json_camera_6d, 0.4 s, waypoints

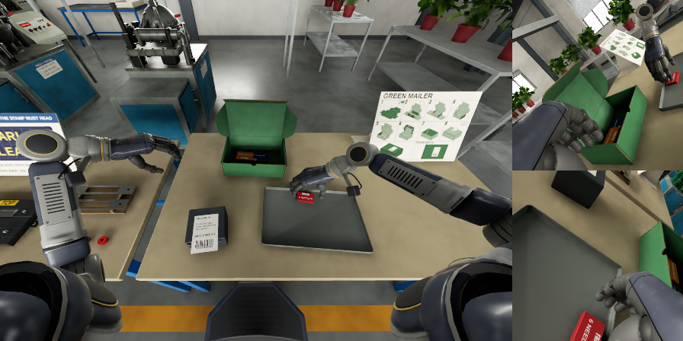R 191 90 637, 5 65 76, -98 -10 15, 83, tips 15 -2 124, 21 96 125, 4 96 125, -12 96 122, -27 96 107. L -271 -22 521, 37 42 83, -78 62 3, 49, tips 15 -15 125, 21 -79 125, 4 -79 125, -13 -79 121, -27 -82 109. Base. Head 0 50. Camera 1378, 0 -64 -77
{"right": {"position": [0.191, 0.090, 0.637], "rotation": [-0.178, 0.754, -0.632, -0.983, -0.103, 0.154], "gripper": 0.083, "thumb": [0.015, -0.002, 0.124], "index": [0.021, 0.096, 0.125], "middle": [0.004, 0.096, 0.125], "ring": [-0.012, 0.096, 0.122], "little": [-0.027, 0.096, 0.107]}, "left": {"position": [-0.271, -0.022, 0.521], "rotation": [0.500, 0.664, -0.557, -0.785, 0.619, 0.033], "gripper": 0.049, "thumb": [0.015, -0.015, 0.125], "index": [0.021, -0.079, 0.125], "middle": [0.004, -0.079, 0.125], "ring": [-0.013, -0.079, 0.121], "little": [-0.027, -0.082, 0.109]}, "base": [0.000, 0.000, 0.000], "head": [0.001, 0.872]}

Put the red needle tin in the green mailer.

{"right": {"position": [0.192, 0.112, 0.663], "rotation": [-0.178, 0.757, -0.629, -0.984, -0.133, 0.118], "gripper": 0.083, "thumb": [0.015, -0.002, 0.125], "index": [0.021, 0.096, 0.125], "middle": [0.004, 0.096, 0.125], "ring": [-0.012, 0.097, 0.122], "little": [-0.027, 0.096, 0.106]}, "left": {"position": [-0.271, -0.022, 0.522], "rotation": [0.497, 0.674, -0.547, -0.789, 0.613, 0.038], "gripper": 0.049, "thumb": [0.015, -0.015, 0.125], "index": [0.021, -0.079, 0.125], "middle": [0.004, -0.079, 0.125], "ring": [-0.013, -0.080, 0.122], "little": [-0.027, -0.082, 0.109]}, "base": [0.000, 0.000, 0.000], "head": [0.002, 0.871]}
